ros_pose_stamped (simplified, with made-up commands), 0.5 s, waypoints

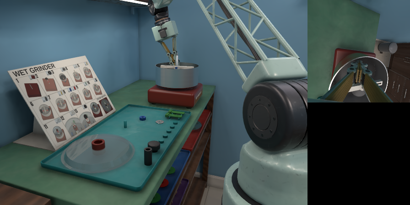R 506 -779 179, -33 -1 -94, -94 -2 33, 0. Base. Camera 118 536 408, 35 -88 -31, -93 -37 0
pose: {position: {x: 0.5061, y: -0.7792, z: 0.1790}, orientation: {x: 0.704, y: -0.690, z: -0.116, w: 0.119}}
gripper: {position: 0.0000}
base: {forward: 0.0000, left: 0.0000, turn_left: 0.000}

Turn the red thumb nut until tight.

pose: {position: {x: 0.4841, y: -0.7804, z: 0.1807}, orientation: {x: 0.704, y: -0.690, z: -0.116, w: 0.119}}
